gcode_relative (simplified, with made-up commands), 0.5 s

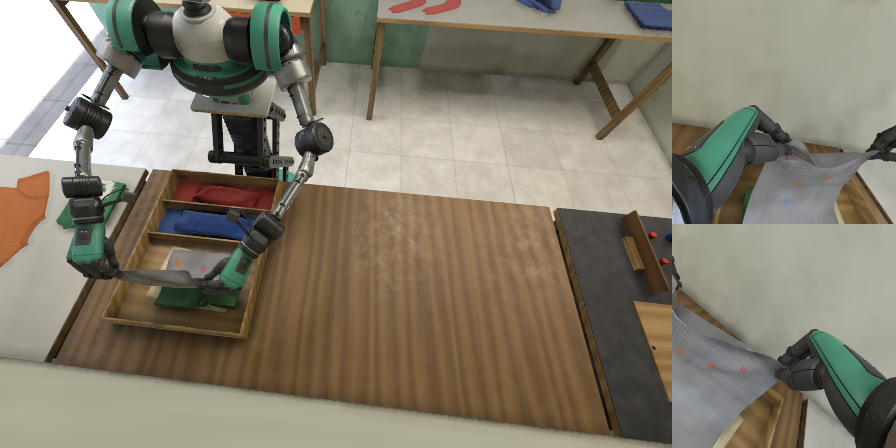R 700 -102 229, 30 7 -95, 93 20 31, 0, tips 16 44 124, 23 52 126, 6 47 126, -13 47 122, -28 49 109. L 696 124 216, 24 -85 -47, -97 -20 -13, 0, tips 13 -43 125, 21 -53 126, 9 -53 128, -12 -47 122, -27 -49 110. Base. Camera 890 482 962, -48 -5 -88, -11 99 1

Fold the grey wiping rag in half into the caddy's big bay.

T1 G91 G1 X0.3 Y1.1 Z-30.4 A0.5 B-1.4 C0.7 S0.0
T2 G91 G1 X0.8 Y1.1 Z-31.1 A1.4 B-0.1 C1.7 S0.0
